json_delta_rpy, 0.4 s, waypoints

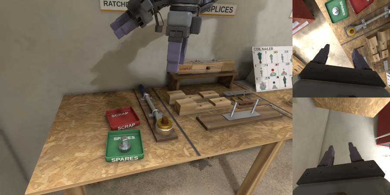R 726 -204 384, 82 -6 -57, -14 94 -31, 46. L 593 13 324, 0 0 -100, -62 -78 0, 72. Base. Camera 787 388 443, -25 -84 -48, -96 27 4

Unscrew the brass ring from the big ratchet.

{"right": {"position": {"x": 0.1, "y": 0.8, "z": 0.7}, "rotation": {"roll": -0.1, "pitch": 0.1, "yaw": -0.3}}, "left": {"position": {"x": 0.1, "y": 0.1, "z": 0.1}, "rotation": {"roll": 0.0, "pitch": -0.1, "yaw": -0.7}}, "base": {"forward": -4.5, "left": 31.4, "turn_left": -5.8}}
